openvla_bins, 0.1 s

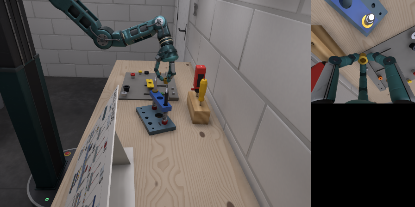R 51 -123 999, -3 86 50, -51 -45 73, 21, tips 0 -20 152, 16 9 152, -16 9 152. Base. Camera 547, 4 -86 -51

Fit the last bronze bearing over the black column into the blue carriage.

130 128 107 128 139 134 12 128 128 128 128 128 128 128 128 128 128 128 128
